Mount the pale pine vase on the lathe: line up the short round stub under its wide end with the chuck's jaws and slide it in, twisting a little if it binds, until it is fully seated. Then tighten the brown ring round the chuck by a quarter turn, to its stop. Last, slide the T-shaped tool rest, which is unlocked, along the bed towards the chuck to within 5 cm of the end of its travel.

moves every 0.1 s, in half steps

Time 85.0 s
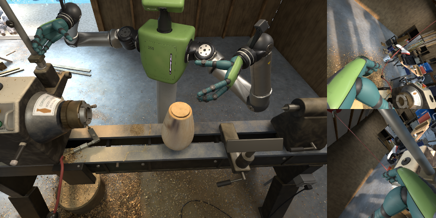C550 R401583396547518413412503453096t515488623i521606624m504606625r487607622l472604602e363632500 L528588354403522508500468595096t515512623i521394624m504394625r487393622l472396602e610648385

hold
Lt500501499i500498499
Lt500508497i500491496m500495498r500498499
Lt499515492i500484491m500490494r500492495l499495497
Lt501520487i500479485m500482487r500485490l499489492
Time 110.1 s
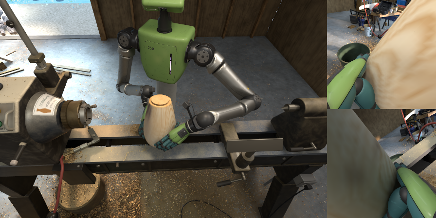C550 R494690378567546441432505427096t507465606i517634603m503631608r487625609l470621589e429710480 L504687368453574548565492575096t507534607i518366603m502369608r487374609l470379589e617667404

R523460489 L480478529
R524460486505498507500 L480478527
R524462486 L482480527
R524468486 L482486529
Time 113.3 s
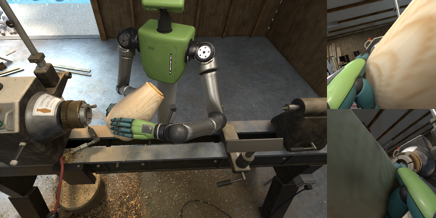C550 R458660368497517402423437491096t506465606i517634603m503631607r487625609l470621589e429709474 L464655356439567541577562513096t506534607i518366603m502369608r487374609l470379589e570680382

R497472490506522525500 L464496542490516518500
R499472490508524525500 L466496541490516518500
R499472490508524525500 L466498541493516519500
R500476488507522523500 L468498543493516519500
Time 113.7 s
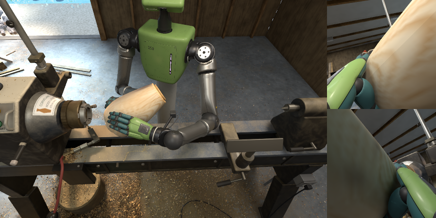C550 R456656371483514402433425501096t506465606i517634603m503631607r487625609l470621589e428709473 L461652358434558547567574503096t506534607i518366603m503369608r487374609l470379589e562684384

R500478488507524523500 L470498543493516519500
R500478486509524523500 L470498541495516519500
R500480484511524523500 L469500539497514519500
R497482482511524523500 L469500539497514519500
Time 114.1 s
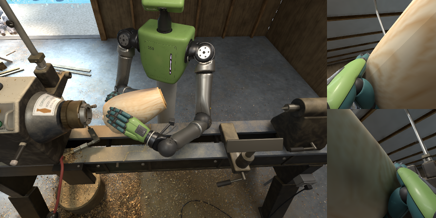C550 R454653374468509406450414509096t506465606i517634603m503631607r487625609l470621589e427708472 L458650360431544557551586496096t506534607i518366603m503369608r487374609l470379589e553686385

R499484482509526523500 L471500539495514521500
R497486478509526523500 L471500537497514521500
R497488476511526523500 L473502534497512519500
R494490475511526521500 L470502533497512519500
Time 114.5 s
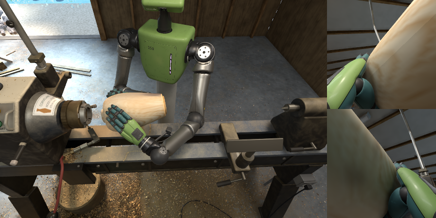C550 R453651375456504410466407512096t506465606i517634603m503631607r487625609l470621589e426707471 L456649361431532565537593492096t505534607i518366603m503369608r487374609l470379589e543686386

R494492473511526521500 L470502531499512520500
R491494469511524517500 L468502529498510516500
R487498468507518509500 L470502529497504507500
R487498469 L474500530494500501500
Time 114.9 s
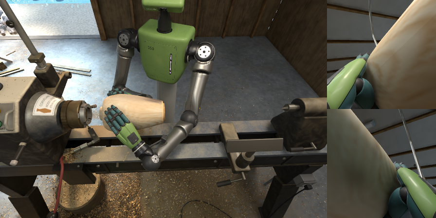C550 R451651374448500415480403513096t506465606i517634603m503631607r487625609l470621589e424707470 L453650360434522572523597492096t505534607i519366603m503369608r487374609l470379589e535683386

hold
hold
hold
R484498472506512501500 L470500533496496501500
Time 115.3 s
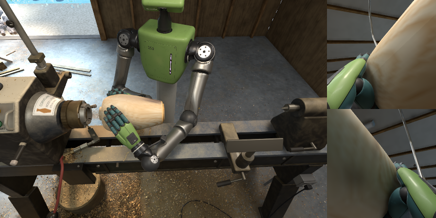C550 R450651374448499415480403513096t506465606i517634603m503631607r487625609l470621589e423707470 L452650360434522572522597491096t505534607i518366603m503369608r487374609l470379589e534683386

R470498472507514505500 L456502533495496505500
R459498472505514505500 L446502532495498507500
R461498469505514505500 L448502532495498507500
R461500469505514507500 L450502530493498505500
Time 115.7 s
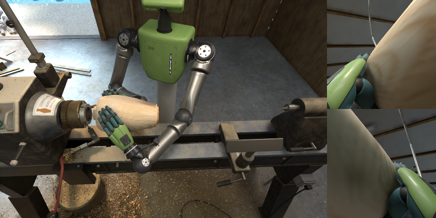C550 R444651374446496416486402513096t506465606i517634603m503631607r487625609l470621589e417705472 L446650359434517573516598491096t505534607i519366603m503369608r487374609l470379589e527680385

R461500471503514506500 L450500532493498505500e479498507
R468498472 L454500533494496503500e491504507
R476496471 L462498534e499508508
R478494473 L464498533e501512508
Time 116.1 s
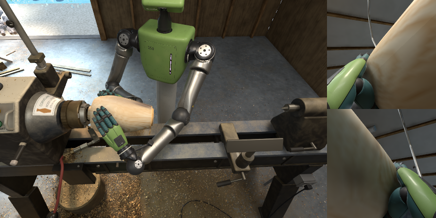C550 R438651374446494416491401514096t506465606i517634603m503631607r487625609l470621589e412703474 L440650359434515574512599490096t505534607i518366603m503369608r487374609l470379589e523675384

R478494473 L466498533e501514510
L473498534e504518512
R492496473 L479498533
hold
hold
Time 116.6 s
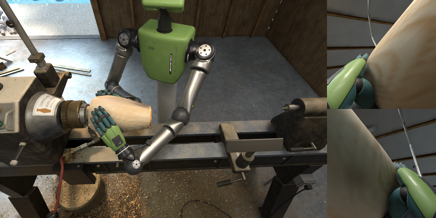C550 R437651374446494416491401514096t506465606i517634603m504631607r487625609l470621589e411703475 L438650359434515574512599490096t505534607i519366603m503369608r487374609l470379589e522673383

R494498473 L481500533
R494500473 L481504533e514522510
R494506473 L481508533e516522510
R494510473 L481512533e514524512
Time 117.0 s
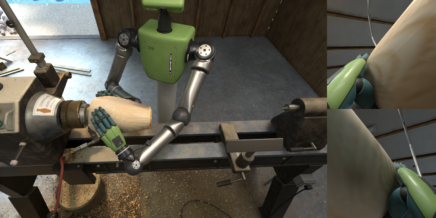C550 R436653374446494416491401514096t506465606i517634603m504631607r487625609l470621589e411703475 L438652359434515574512599490096t505534607i519366603m503369608r487374609l470379589e523673382

R494512473 L481514535e510526515
R494510473 L481512535e508526515
R490506473 L477510534
R486504472 L470508533
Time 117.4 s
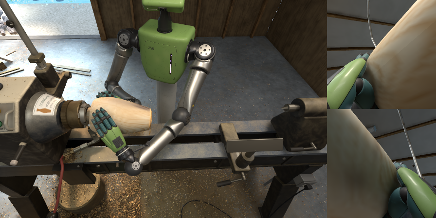C550 R436654374446493416492401514096t507465606i519635602m504632607r487625609l470621589e411703476 L438653359434514574510599490096t505534607i520365602m504368607r487374609l470379589e523673382

R482500470505512493500 L468502531497496490500
R482496470506512489500 L468500531496496488500
R486498472 L472500532496496488500
L476502532
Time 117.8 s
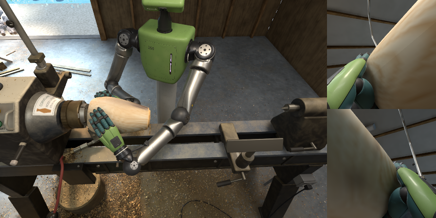C550 R435654374446494416490401514096t507465606i519635602m504632607r487625609l470621589e410702476 L436653359435516574513599490096t504534607i520365602m504367607r487374609l470379589e522671382

hold
hold
R490496473504510489500 L477500534496494488500
R488492473506510487500 L475494534496494484500
R488490471506512485500 L474492532496496484500
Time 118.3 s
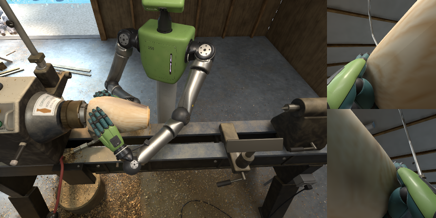C550 R434653374446496416487402513096t508465606i518635602m503632607r487625609l470621589e411703476 L436652359435518574516598490096t505534607i520365602m504367607r487374609l470379589e523672381

R488488471506512485500 L472490532496496484500
R486484474506512485500 L472488532496496484500
R484482474506512485500 L471484535496496484500
R480486475 L469488535
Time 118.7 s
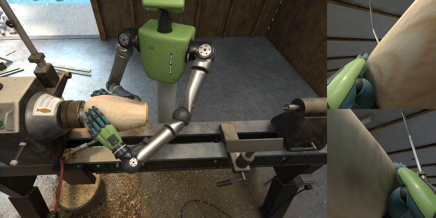C550 R433651373446501416479403512096t509465606i518634603m503632607r487625609l470621589e414704475 L435650359436522574523597491096t506534607i519365602m503368607r487374609l470379589e523670380

R478490475 L469494535
R480494473 L469498535
hold
hold
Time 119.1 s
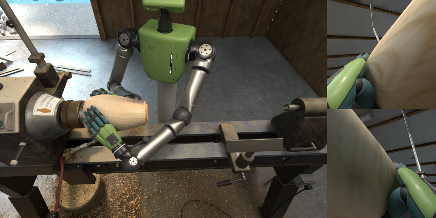C550 R433651374445503417477403512096t510464606i518634603m503631607r487625609l470621589e414704475 L434650359436524573525596491096t508535607i520365603m504369608r487375609l470379589e523670380

R482494472 L473500536496498499500
R482500474503508504500 L473504538496498503500
R484502474503508506500 L475506538497498505500
R486502474503510506500 L475506538497498505500
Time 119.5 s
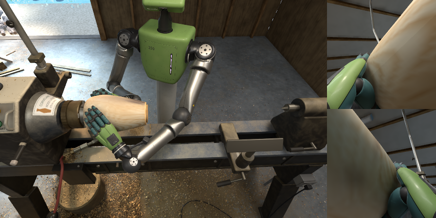C550 R433651374445501416479403512096t510464606i518634603m504631607r487625609l470621589e413704475 L434650359435522573523597491096t508535607i520365603m504369608r487375609l470379589e523671381

R486502474503510506500 L475506536496500503500
R488500473 L477506536496500503500
R486500474502508502500 L475504538496498501500
hold
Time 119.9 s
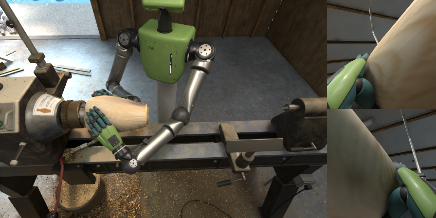C550 R433652374445498416484402513096t509465606i518634603m504631607r487625609l470621589e412703476 L435651359435519573518598491096t507535607i520365603m504368607r487374609l470379589e522671381

R486496474504510497500 L475500536
hold
hold
R486498474504510499500 L475502536496498499500
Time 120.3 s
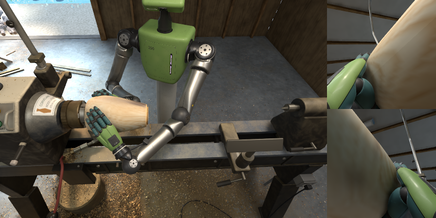C550 R433652374445498416484402513096t509465606i518634603m504631607r487625609l470621589e412703476 L435651359435519573518598491096t507535607i520365603m504368607r487374609l470379589e522671381

R486500474503510504500 L475504536496498503500
R486502474503510504500 L475506536494498503500e504520512
R486502474503510504500 L475506534496498503500e505518509
hold
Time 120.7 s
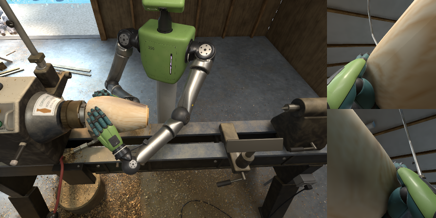C550 R433653374445496416488402513096t510464606i518634603m504631607r487625609l470621589e410703477 L435652359434517573514598490096t507535607i519365603m503368607r487374609l470379589e522670381

hold
hold
R488500473 L475504536496496499500
R488500473504510499500 L477504536
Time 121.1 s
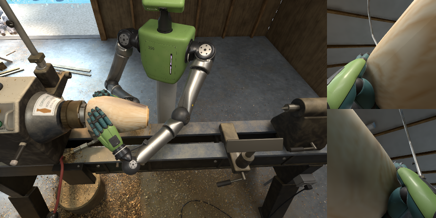C550 R433653374445495416488402513096t510464606i518634603m504631607r487625609l470621589e410703477 L435652359434517573514599490096t507535607i520365602m503368607r487374609l470379589e522671381

R490502473 L479506535498498498500
R492502473502510500500
hold
R492502473504510499500
hold
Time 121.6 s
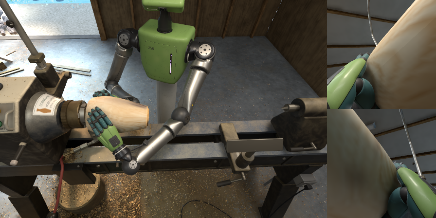C550 R433653374446495416489401513096t510465606i518634603m503632607r487625609l470621589e410703477 L435652359434517573514599490096t506535607i519365602m503368607r487374609l470379589e522670381

hold
R491502477t503502502i502496503m500499501 L478506531t504498502i501504503m500502501
R491502481t501500500i500500501m501500500 L480506527t501500500i500500501m500500501
R492502485t500500499i500500501m500499500 L481506521t500501499i500500501m500501500r500499499
R492502489i500499501m500499500e508500485 L482504517498496500500i500501501m500501501
R491502495t501500500 L482504513m500501500
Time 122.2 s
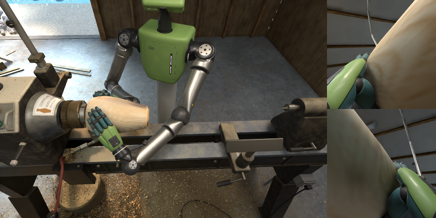C550 R433653374444496417489401512096t509464605i517636601m503632607r487625609l470621589e410702477 L435652359434517573513599489096t504535605i519363601m503367607r487373608l470379589e522670381

R492502499 L483504509
R492502503i501498502 L486504504t503500501e502498498
R495502505 L492502499i501503502m500502501
R497502508 L495502497
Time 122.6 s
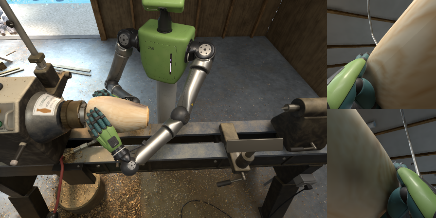C550 R432654375442497418489401512096t510464606i518634603m503631607r487625609l470621589e410703477 L434652358433517573514598489096t507535606i519364601m503367606r487373608l470379589e521669380

R498500512 L497502492t501500500m500502502
R499500508t501499500i501499501r500503498l499502498 Li500502503
Rt503499500i502498502m501499501r500506495l499505494
Rt504500500i502497503 L500500500t499500500i500502502
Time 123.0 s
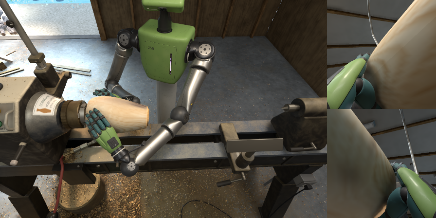C550 R432654377442497419489401512096t512463606i520633604m504631608r487629606l470624585e410703478 L433652357433517572514598489096t508535606i520365603m503368608r487373608l470379589e521668380

L500500500
R499500506t502500500i501498501 L500500498i500502501m501501500
R496506527500500502500i501498501 L501500492500498500500
R491512546500496502500 L502498486500494500500
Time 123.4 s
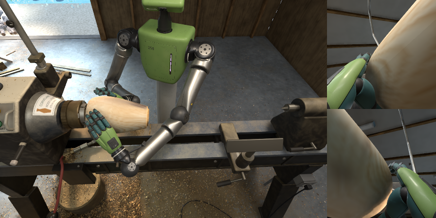C550 R432654379442496419490401512096t515464606i521630606m504630608r487631604l469625583e409703480 L433652357433517572514598489096t507535606i520366603m504369608r487373608l470379589e520667379

R479510539503484506500 L504496475502490500500
R468504517503474510500 L506496469502488500500t502501499r500498498l499498497
R460490488508470511500 L503496465502486500500t505501500i501502502r501496496l499495494e515494490
R457474468510470513500 L505496467504486499500t506501500l499496495
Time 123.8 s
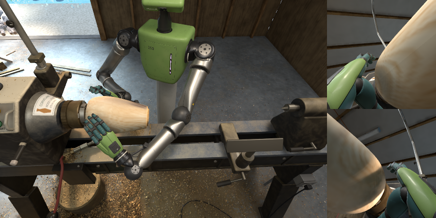C550 R425654382459497409495400506096t515463606i521630607m504630608r487631604l469625583e395694491 L434651349426517565515599492096t510536606i520368605m504369608r487370605l470377586e522666378

R442458466516474516500 L507498465504486499500t505500500i501502502
R428452474521482517500 L507498467502488500500t503500500i501502501
R417454496524492511500e423398538 L507496467502488500500t502500500l500499499
R412460507525500504500e434396544 L507496467504486499500i500501501
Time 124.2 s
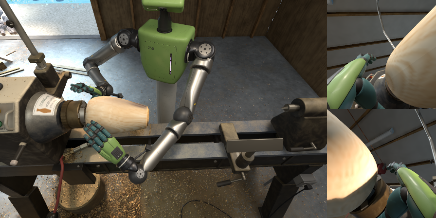C550 R409645378469508405505401490096t515463606i521630607m504630608r487631604l469625583e377675497 L435651342420515558516599496096t514536606i521370606m504369608r488369604l469375583e524665377

R431480500524506499500 L506496469504486499500t501500500
R455498482519508495500 L507498467502486500500
R480506471512506496500 L505498465502486500500
R495506466504504497500 L503496467502486500500
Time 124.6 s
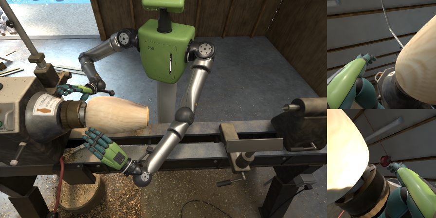C550 R401645374466520408502403478096t515463606i521630607m504630608r487631604l469625583e372666498 L436650334414515550517599500096t515536606i521370607m504369608r488369604l469375583e526665376

R504506471 L504496473502488500500
R507504477 L503498479502492500500
L501500490
L499498496500498500500
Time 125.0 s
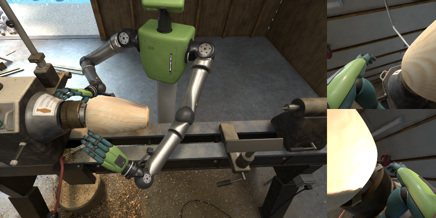C550 R402646370465520408501402478096t515463606i521630607m504630608r487631604l469625583e374670493 L437650330412514546517599502096t515536606i521370607m504369608r488369604l469375583e526663375

R500500500 L500500500
hold
hold
hold
Re492484497
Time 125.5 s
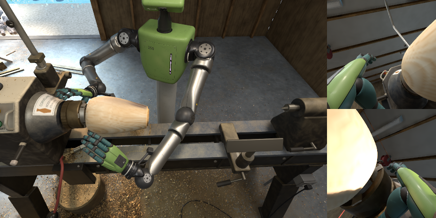C550 R402646370465520408501402478096t515463606i521630607m504630608r487631604l469625583e374670493 L437650330412514545517599502096t515536606i521370607m504369608r488369604l469375583e526664375

Re479462493
R498500500e474452490
R498500500e476450487
Re480452487
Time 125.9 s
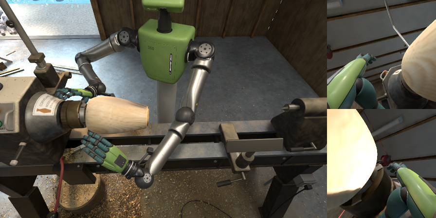C550 R402646370465520408501402478096t515463606i521630607m504630608r487631604l469625583e370661491 L437650330412514545517599502096t515536606i521370607m504369608r488369604l469375583e526664375

Re482454486
R498500500502502500500e484454486
Re486456486
Re488460486
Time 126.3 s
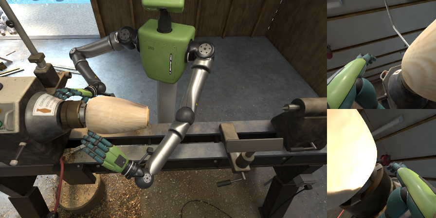C550 R402646370465521409501403478096t515463606i521630607m504630608r487631604l469625583e366651488 L437650330412514545517599502096t515536606i521370607m504369608r488369604l469375583e526664375

Re490460485
Re492460485
Re492462485
R500500500500500498500e494462485
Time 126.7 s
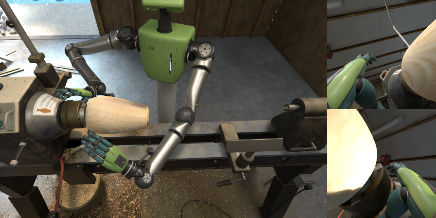C550 R402646370465521409501403477096t515463606i521630607m504630608r487631604l469625583e364643485 L437650330412514545517599502096t515536606i521370607m504369608r488369604l469375583e526664375

Re496462484
Re495462482
R500500500e498468486
hold
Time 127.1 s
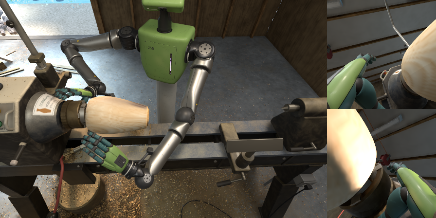C550 R402646370465521409501403478096t515463606i521630607m504630608r487631604l469625583e363635481 L437650330412514545517599502096t515536606i521370607m504369608r488369604l469375583e526664375

R500500500
hold
hold
Lt501500501
Lt520487508i501497498m500498500
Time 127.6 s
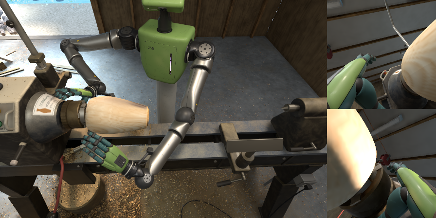C550 R402646370465521409501403477096t515463606i521630607m504630608r487631604l469625583e363635481 L437650330412514545517599502096t516536607i521370607m504369608r488369604l469375583e526664375

Lt551457509i503492495m500492501r499497500l499500500
Lt564424495i505490493m500487500r497493498l497501501
Lt543402472i505490492m501483495r496489495l494502502
Lt498404459m501487494r496490494l492501501
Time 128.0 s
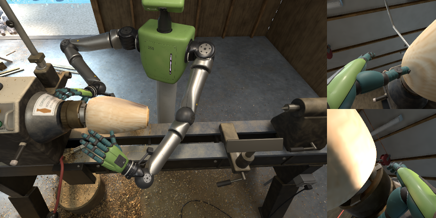C550 R402646370465521409501403477096t515463606i521630607m504630608r487631604l469625583e363635481 L437650330412514545517599502075t588444595i526358598m504351605r484359600l465378587e526664375

Lt475436470l494500499
Lt479473487i500500501l497501500
Lt490497502i496513513m499510509r500502503l499500499
Lt493514511i490542528m499551524r501526518l500509508
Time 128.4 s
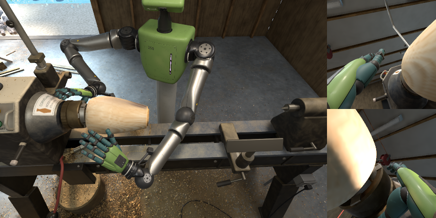C550 R402646370465521409501403477096t515463606i521630607m504630608r487631604l469625583e363635481 L437650330412514545517599502027t563402577i524365606m504355609r483357600l461378586e526664375

Lt485528515i490573528m500593504r504577516l506546518
Lt473539508i495578512m502591463r507597478l514577497
Lt466540495i500552500m502552454r506569449l515567467
Lt476527491r503525455l518530457
